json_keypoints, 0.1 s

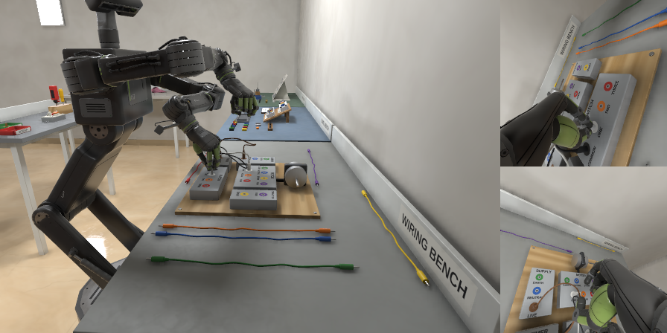R 484 -6 210, 0 0 -100, 87 -48 0, 15, tips 17 26 106, 17 68 108, 7 44 74, -10 41 66, -21 39 59. L 380 -134 65, 15 24 -96, -86 52 0, 0, tips 14 -37 124, 23 -46 124, 8 -56 127, -10 -43 56, -22 -42 51. Base. Camera 579 -1104 407, -6 94 -33, 100 7 0
{"right": {"points": [484.2, -6.2, 330.2, 468.8, 2.4, 210.2, 499.1, -14.3, 210.1], "thumb": [17.5, 26.1, 106.1], "index": [17.1, 67.8, 107.8], "middle": [6.6, 43.5, 73.9], "ring": [-10.0, 40.6, 66.0], "little": [-21.3, 39.0, 59.3]}, "left": {"points": [362.3, -162.2, 180.5, 371.2, -128.7, 65.2, 388.4, -139.0, 65.3], "thumb": [14.3, -36.6, 124.1], "index": [23.4, -46.4, 124.4], "middle": [7.7, -55.7, 126.6], "ring": [-9.9, -42.8, 55.5], "little": [-22.0, -41.6, 50.6]}, "base": [0.0, 0.0, 0.000]}

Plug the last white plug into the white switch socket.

{"right": {"points": [484.7, -6.2, 330.1, 469.2, 2.3, 210.2, 499.5, -14.5, 210.1], "index": [17.4, 68.3, 107.1], "middle": [6.6, 43.7, 73.8], "ring": [-10.1, 40.6, 65.8], "little": [-21.1, 39.5, 58.4]}, "left": {"points": [362.6, -160.9, 171.1, 371.0, -126.8, 55.9, 388.1, -137.1, 55.8], "thumb": [16.8, -55.4, 117.3], "index": [20.9, -41.3, 121.8], "middle": [5.2, -42.0, 119.6], "ring": [-10.0, -43.0, 55.2], "little": [-21.7, -41.6, 50.7]}}
